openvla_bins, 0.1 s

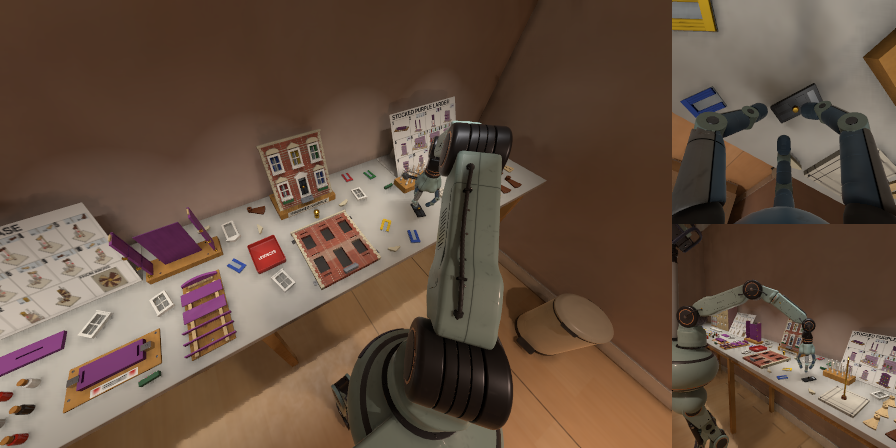R 354 -93 943, -1 63 78, 75 -51 42, 44, tips 0 -30 146, 26 15 147, -26 15 147. Base. Camera 745, 0 -63 -78

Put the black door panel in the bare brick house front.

128 128 128 128 128 128 80 128 128 128 128 128 128 128 128 128 129 124 128
